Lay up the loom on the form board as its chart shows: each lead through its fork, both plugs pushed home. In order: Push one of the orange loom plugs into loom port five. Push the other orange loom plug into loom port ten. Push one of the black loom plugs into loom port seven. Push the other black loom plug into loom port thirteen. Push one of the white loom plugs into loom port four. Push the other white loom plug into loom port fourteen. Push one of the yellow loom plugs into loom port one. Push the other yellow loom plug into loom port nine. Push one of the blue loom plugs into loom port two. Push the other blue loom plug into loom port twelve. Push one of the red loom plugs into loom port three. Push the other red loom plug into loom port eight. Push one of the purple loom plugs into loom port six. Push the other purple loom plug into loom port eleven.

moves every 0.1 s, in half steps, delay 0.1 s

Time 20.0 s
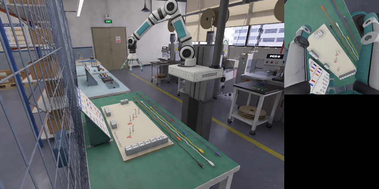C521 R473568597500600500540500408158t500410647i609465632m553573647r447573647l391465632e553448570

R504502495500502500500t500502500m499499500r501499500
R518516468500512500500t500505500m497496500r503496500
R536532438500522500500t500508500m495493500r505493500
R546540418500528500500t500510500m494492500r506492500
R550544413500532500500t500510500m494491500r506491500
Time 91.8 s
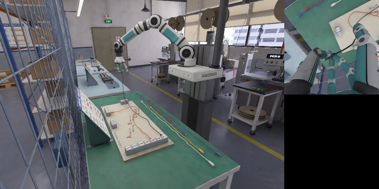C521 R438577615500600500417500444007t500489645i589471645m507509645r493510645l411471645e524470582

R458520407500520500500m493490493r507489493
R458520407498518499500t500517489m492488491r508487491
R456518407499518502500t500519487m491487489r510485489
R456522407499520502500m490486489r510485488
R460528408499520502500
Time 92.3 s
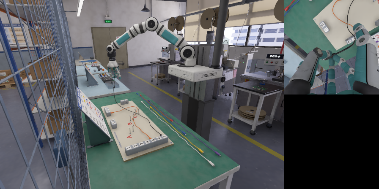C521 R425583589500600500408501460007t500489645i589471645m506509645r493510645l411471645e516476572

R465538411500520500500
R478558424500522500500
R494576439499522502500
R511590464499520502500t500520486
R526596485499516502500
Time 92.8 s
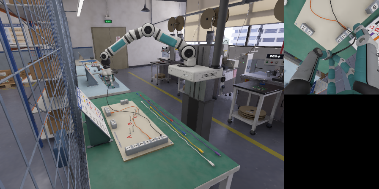C521 R417597567501600501402501480007t500489645i589471645m506509644r493510645l411471645e508487563

R539596504
R547590517497498501500
R555580532497488501500
R561570546500476500500t500517488m492488491r509487490l501500500
R563558553500468500500t500516489m493488492r509488491
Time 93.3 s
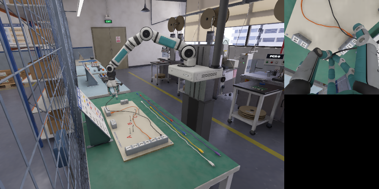C521 R427622569500600500401500483007t500489645i589471645m506509644r493510645l411471645e505493564

R561548554500464500500t500514490m494490493r507489492
R557546553500464500500t500517489m492488492r509487491
R552550550502466501500t500519487m491487490r510485489
R539558537502474501500t500521485m490485488r511484487
R523560522500484500500r511484488
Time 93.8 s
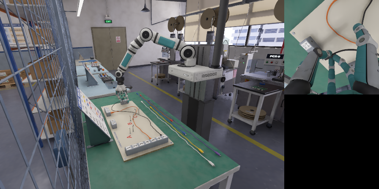C521 R443638583500600500412500453007t500489645i589471645m506509645r493510645l412471645e505495573

R510554509t500520486m490486489
R504542501500502500500t500515491i499501501m493490493r508488492
R504522499t500513492m494491494r507490493
Ri500500501
hold
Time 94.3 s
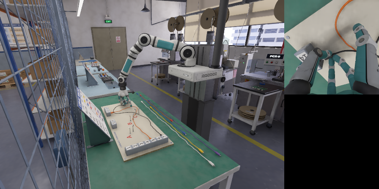C521 R446651586501600500415500447007t500489645i588471645m506509645r493510645l412471645e502503575

hold
hold
R497498503t500515490i501500499m494489492r508488491l499500500
R493498510t500517488m493488491r509487490
R491498514m492488491
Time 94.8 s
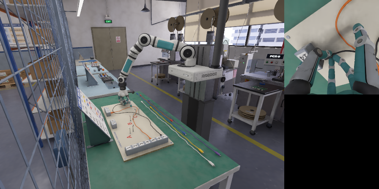C521 R445650587500600500415500447007t500489645i589471646m506509645r493510645l411471645e502504575

R493498517t500518488i500500499
R489496522
R483496528501500503500t500516489m490485488r509486489
Rt500516488m487482485r510483487
R489496513t500520485m484481483r510482486
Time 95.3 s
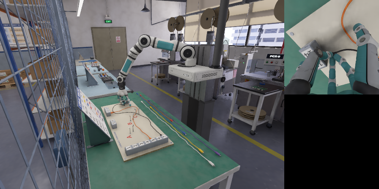C521 R443650591501600500415501448005t500492643i589471645m510509646r497509644l411471645e502506578

R497498503i500500501
R501498496
R503498497
hold
hold
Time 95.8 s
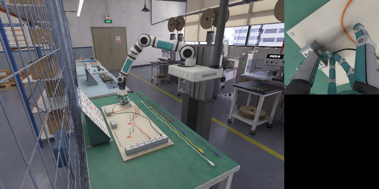C521 R444650590500600500415500448004t500493643i589471645m509509646r497509644l411471645e502505577

Rm484482484
Rt500513490i506498497m488487488r506487490l494498497
Rt500500499i516495490m496498496r499497498l485495491
Rt500490503i516495490m501505500r493505502l482494489
Rt500488504i513496491m502507501r492506502l484495489
Rt500488505i512496491r494507503l489496491
Rt500494503m502503502r497504502
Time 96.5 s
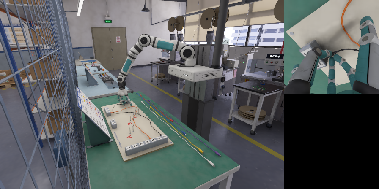C521 R443650590500600500415500447013t500485645i604466636m509512645r492512645l394465635e502505577

Rt500499501i506498495m501501501
R503498499t500502499l497499497
Rt500502499
hold
R503498499t500499500m501501500r500501500
R506498495t500498500
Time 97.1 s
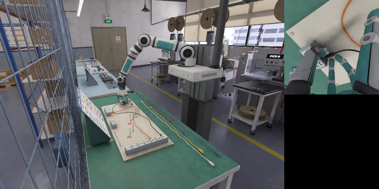C521 R443650590500600500415500447022t500481647i613463629m511515647r489516647l389464631e502505577

R508498494
R506502495500502500500
R503506499
hold
hold
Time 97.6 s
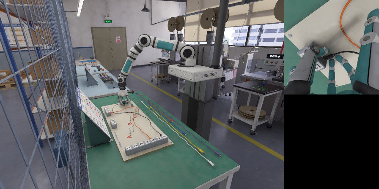C521 R444651589500600500414500448024t500479647i613463629m512516647r489516647l389464631e502505577

hold
Rt500504500m498497500r502496500l498500498
Rt500505500m497496500r503495500
Rt500505500m497496500
Rt500505500m497496500r503496500
Rt500504498m498497498r503496498l498499498
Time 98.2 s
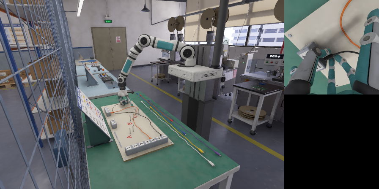C521 R444651589500600500414500448015t500484647i613463629m509513647r491513647l390464631e502505577

Rt500511493i497501502m494492494r507491493l501500500
Rt500513491i494502506m492490492r508488491l504501503
Rt500513491i494502505m493490493r508488491l506502505
Rt500518488i494502505m490486490r511484488l505502504
Rt500521484i494502505m489484487r512482485l503501502
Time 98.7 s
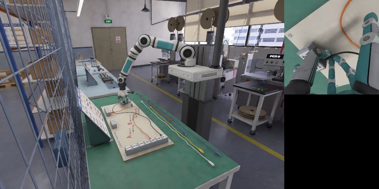C521 R444651589500600500414500448008t500488645i607465634m507510645r493510646l397467638e502505577

Rt500522483i494502505m488484486r513481484l502500501
Rt500521485i494502504m490485488r512482486
R499498502500498500500t500516490i494502504m492488491r509486490l499500499
R495498509
R487496521t500517489i495502503m491487491r510485489
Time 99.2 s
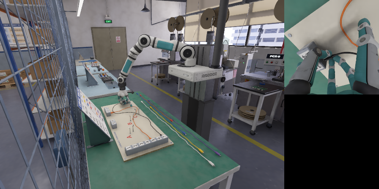C521 R444652589500600500415500447008t500488644i599468640m507509644r493510645l404469643e502505577

R484494524t500520486m489485488r511483487
Rt500523483i496501502m486484486r511481485l495498497
R494494505t500524482i497501502m485483484r511481484
R501494496i497501501
R504494495i497501501m486483485
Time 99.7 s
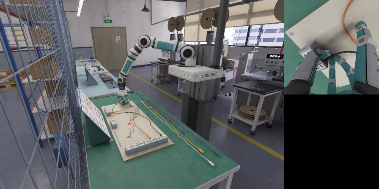C521 R443652591501600500415500448007t500488645i594470643m508509644r495510645l403468642e502507578

R503494497
Rt500521485i497501501m488484487r511482486
Rt500516489i497501501m491488491r508487490
hold
hold
hold
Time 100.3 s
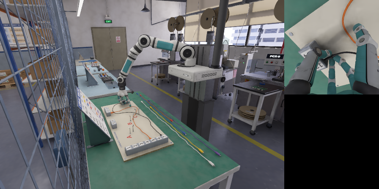C521 R443651591500600500415500447008t500488645i588472645m507509644r494510645l401468641e502506578

hold
R503494497
hold
Rt500518488i501500500m491487490r510485489
R503496499t500520486m489485489r511483487
Rt500517489m491488491r509487490
Rt500506497i499500500m497496497r503495497
Rt500499500m500501500r500501500l499500500
Rm501501500
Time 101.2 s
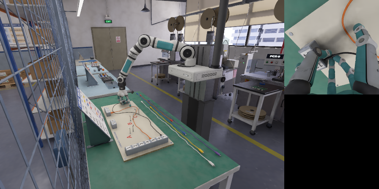C521 R443651590500600500415500447009t500487645i589472645m507509645r493510646l401468641e502506577

Rt500499500r500501500
Rt500500499m501500499r500500499
Rt500498499i502499499m502502499r498502499
Rt500498499m502502500
Rm502502500l501500501
Rt500499501i508497496m501502501r498502501l495498497
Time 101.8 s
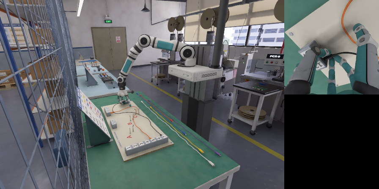C521 R443651590500600500415500447015t500484645i589471645m509512644r492513645l401468640e502505577

Rt500498501i515495492m501502501r498502501l491497493
Rt500498502i514496492m502503502l494498495
Rt500498501i515495490r498502501
Ri510497492l492497493
Ri508497493l491497492
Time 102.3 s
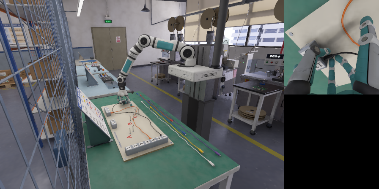C521 R443651590500600500415500447021t500481646i604466636m511515646r489515646l397466637e502505577

hold
Rl496499497
Rl496499496
R502500501
hold
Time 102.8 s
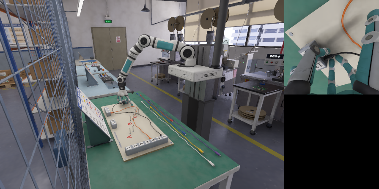C521 R443651590500600500415500447023t500481646i612463629m511516646r489516646l390464632e502505577

hold
hold
R503468499t500501500m500499500r500499500
R506438495t500506498i498501502m497496498r503496498l502501502
R519428479t500501500i501500500m499499500r501499500l500500501
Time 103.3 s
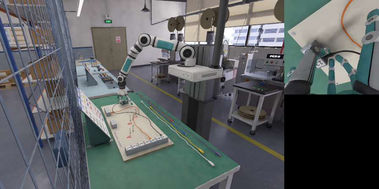C521 R443647590500600500415500447022t500481646i612463629m512515646r488516646l387463629e502504577

R535436454500502500500t500506497i497501502m496495497r504495497l503501503
R551460432500504500500t500497501i501500499m501502501r499501501l499500499
R564486417501504498500i501500499
R567500412499504497500t500496502i502499498m502503502l496499496
R567500412498504499500i503499497l498499498
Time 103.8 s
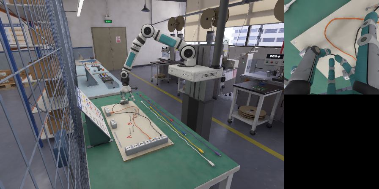C521 R456637574500600501414500450019t500482646i610464632m510514646r490514646l390465632e508487569

R567500412500504500500i504499496
R567500412500504500500i504499496l498499497
R567500412498504499500l496499496
R569500415498506499500
R567500414l498499498
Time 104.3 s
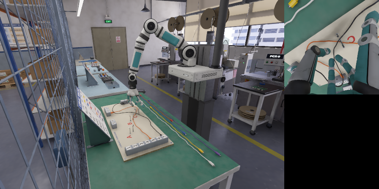C521 R473637550500600500411500453021t500481646i610464632m511515647r489515646l390465632e512480554

R567500414498504499500l498499498
R567500414498504499500
R567500414500504500500l496499496
R567500414500504500500
R567500414498504499500
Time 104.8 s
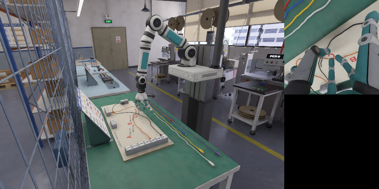C521 R491637526499600501410500457021t500481646i610464632m511515647r489515646l390464632e517477537

R567500414498506499500
R567500414
R567500414498504499500
R567500414498504499500
R567500414498504499500
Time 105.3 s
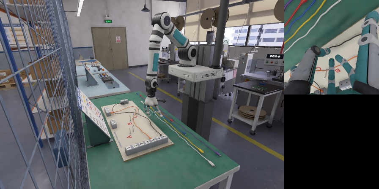C521 R510638502499600501408500461021t500481646i610464632m511515647r489515646l390465632e528476518

R565500413498506499500
R565500413
R566500416499504497500
R566500416499504497500
R565500413498504499500
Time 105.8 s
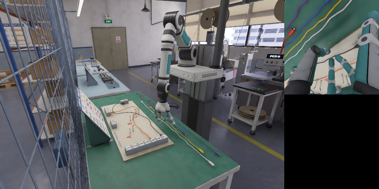C521 R528638477500600501406500465021t500481646i610464632m511515647r489515646l390465632e542477502

R565500413498506499500
R567500414
R567498414498504499500
R566498416500504500500
R564500415500504500500
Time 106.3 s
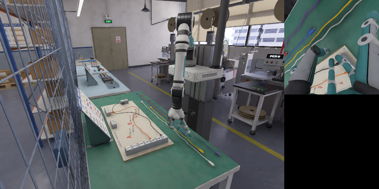C521 R546639453499600500405500469021t500481646i610464632m511515647r489515646l390465632e558481490

R565500413498504499500
R566500416499504497500
R566498416499504497500
R566500416498504499500
R566504416498504499500
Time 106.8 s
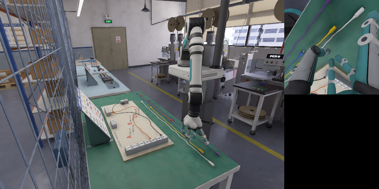C521 R563639429500600501404500473021t500481646i610464632m511515647r489515646l390465632e571488482

R562512421498504499500
R556518427498504499500
R546522441
R534520458
R517510478
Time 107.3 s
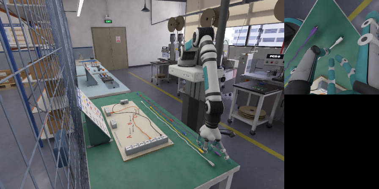C521 R578644409500600501403500476021t500481646i610464632m511515647r489515646l390465632e581501475

hold
hold
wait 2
R501498503
R501498504
hold
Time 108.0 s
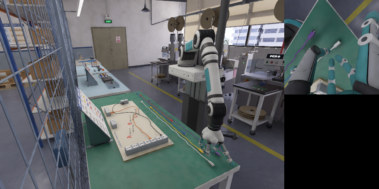C521 R580645407500600500403500476021t500481646i610464632m511515647r489515646l390465632e582504474

hold
R499498502
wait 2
R502516492500502500500
R503536484
R505546485
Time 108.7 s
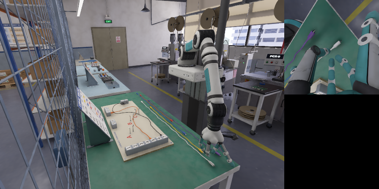C521 R580646407500600500403500477021t500481646i610464632m511515647r489515646l390465632e582506474

R504544487
R502538494
R500528500
R499514502
hold
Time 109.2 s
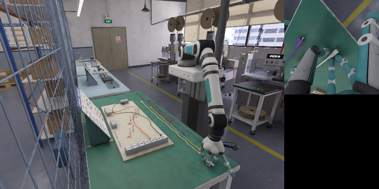C521 R580657403500600500403500477020t500482646i610464632m510515646r489514646l390465632e582518471

hold
Rt500502501i502499498m499498501r502498501l497499497
Rt500504500m498497500r503497500
Rm498496500
Rt500505498m498496498r503497498l498499498
Rt500514492i499500500m492489493r508489493l500499500
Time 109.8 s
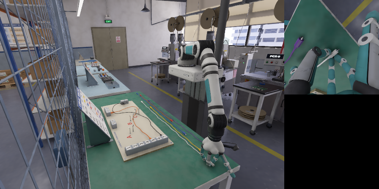C521 R580657403500600500403500477014t500485646i611464631m509512646r491512646l390465632e582518471

Rt500523484i497501503m488483486r513482486l503501503
R501492504t500525482i494502505m486481484r514481484l506502505
R501470504i494502505r513482485l507503506
R501454503t500521485i494502504m488484487r511484487l507502505
R501452504t500515490i494502504m491487491r508488491l506502504
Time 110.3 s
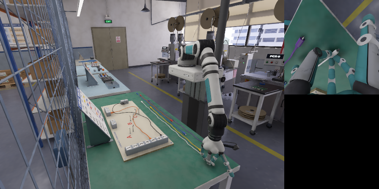C521 R580655403500600500403500477007t500489644i605466636m507510645r494510645l394466636e582516471

R501464504l504501503
Ri494502504l506502503
Ri494502504l505502503
Rl503501502
Rl504501502
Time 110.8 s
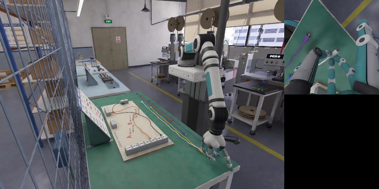C521 R580649404500600500403500477007t500489644i596468642m507510645r493510645l404469642e582510472

R499492502
R499468504t500515490l502501501
R496440507l502501501
R486418519
R477406528t500516489m491486489r509487490l502501501
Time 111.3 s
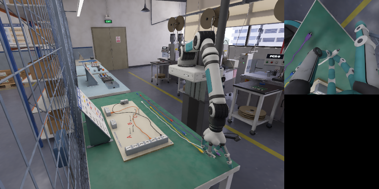C521 R580642404500600500403500477007t500488644i594469644m507510645r493510645l407470644e582504474

R468400536l502500501
R464402541t500519487m489484488r510485489
R458408548t500521485m488483486r511483487
R452416554502502501500t500523483m487482484r512482485
R445426562502506501500
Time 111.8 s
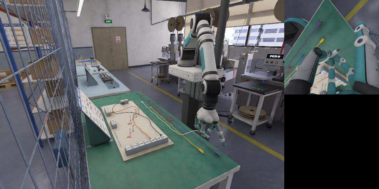C521 R571617413500600499403500477007t500489644i594469644m507510645r493509645l409470645e578481485

R441438569502508501500t500522484m488482485r512483486
R434450576502508501500
R431460579502510501500
R431472581500512500500
R430480583500512500500
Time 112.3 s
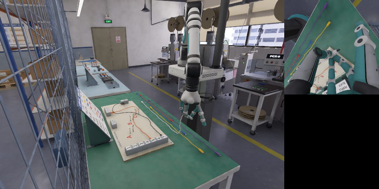C521 R554601432500600500401500484007t500489644i594469644m507509645r494509645l409470645e571464501

R428484584502512501500t500518488m490485489r510486489l501501500
R428484584502512501500t500515490m492488491r508488491
R428486584502512501500t500517488m490486489r509486489
R428490584501512503500t500520486m489484487r510485488l501500500
R427504580499512502500t500522484m488482485r512483486
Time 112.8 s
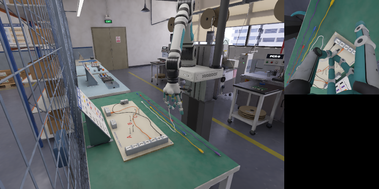C521 R534597454501600500400501495007t500488645i594469644m507510645r494509645l411471645e563457515

R427520574498510499500
R435548555
R446576531498500499500t500518488m490485489r509486490
R463594503494494498500t500517489
R478602485494490500500t500520486m489484487r510485488
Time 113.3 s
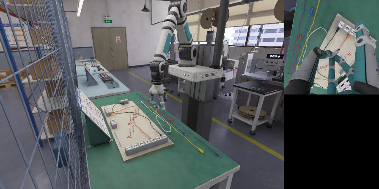C521 R515607470502600498400502502007t500489644i594469644m507509645r494509645l412471645e551460517

R486604477494490500500t500522484m488482485r512483486
R487602473492488500500
R475594467490482499500m488483486
R460584460490476499500t500521485r511484487
R442562457491478501500
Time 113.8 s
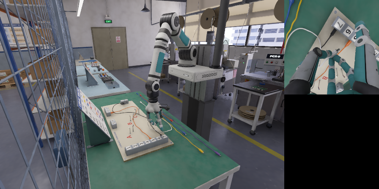C521 R509635463504600492401503490007t500488645i594469644m507509645r494509645l412471645e536481503

R431536453493482502500
R432518456499488502500
R442514463505494504500
R469520472512498508500t500519486m489484487r510485488
R494528479518498510500t500514491m492488491r507489492
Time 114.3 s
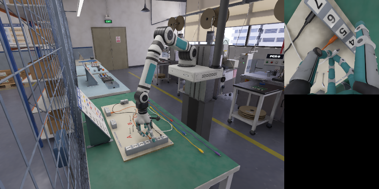C521 R492646451505600491403502476007t500488645i594469644m507509645r494509645l412471645e528498498

R505520489512498508500
R503506499505498504500
hold
hold
R506498495498496499500
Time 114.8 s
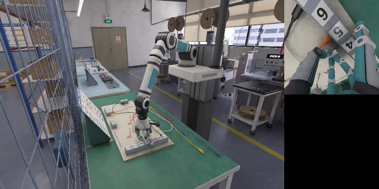C521 R491650449500600501403500474007t500488645i594469644m507509645r493509645l412471645e530505494

R508500488498492499500t500516490
R507500485
R507498485
R509496478500498500500t501517488m492486489r509487490
R511496472t501520486m491484488r511485488
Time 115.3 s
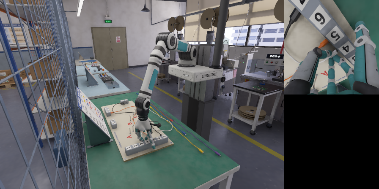C521 R492651446500600500404500471007t500488645i594469644m506510645r493509645l412471645e531506493

R508494475497500501500t500522484m491482487r514484486l499500500
R504494487t500523483r517483483
R501496498t500523482m492483487r516483484
R498496506
R498496506
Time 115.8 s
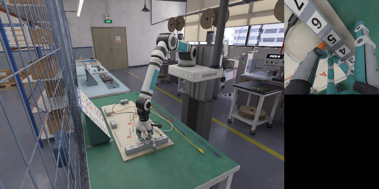C521 R493650444500600500405500470006t500489644i594469644m502509643r491508645l411471645e532506492

hold
hold
Rt500512493m495491494r508491493
Rt500499500m499500500r499500500
Rm500501500
Rm500501500r500501500
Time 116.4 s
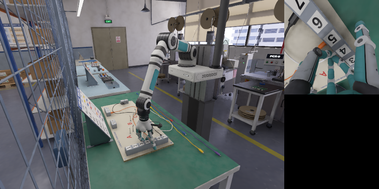C521 R493650444500600500405500470007t500488645i594469644m503509644r491509645l411471645e532506492

R501500504t500500499r500501500
Rm501501499
Rt500499499m501502499r499502499
Rt500499499
Rm501502500
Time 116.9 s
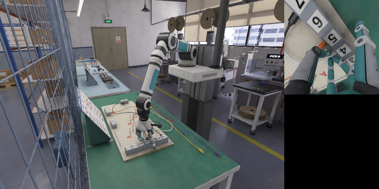C521 R493650444500600500405500470011t500486644i594469644m504511643r489510645l411471645e531506492

Rr500501500
Rt500501501
hold
Rt500501500m501500501
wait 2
Rt500496501i503499498m504504502r498503501l496499498
Rt500493501i510497493m508506502r498505501l487496493
Rt500493502i511497493m510508503r498506501l482494489
Rt500495502i511496492m512508504r499505501l483494488
